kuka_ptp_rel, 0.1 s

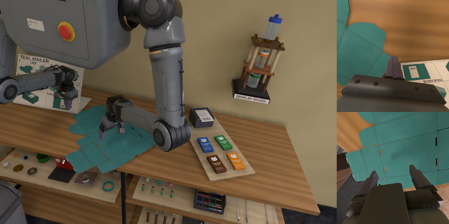R joints -17 21 -56 106 4 -65 -8, 168 5 110, 12 23 -97, 89 -46 0, 90. L joints -27 4 8 106 -8 -78 2, 260 332 104, 0 10 -99, 1 99 10, 0. Torso joints 680. Base. Camera -538 -465 836, 79 22 -57, 34 -94 10

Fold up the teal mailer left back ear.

R: PTP_REL {A1 0.18, A2 -0.93, A3 1.24, A4 -3.29, A5 -1.74, A6 2.41, A7 -0.11}
L: PTP_REL {A1 0.62, A2 0.61, A3 -1.00, A4 -2.35, A5 0.86, A6 1.64, A7 0.69}
L: GRIP(0.1)
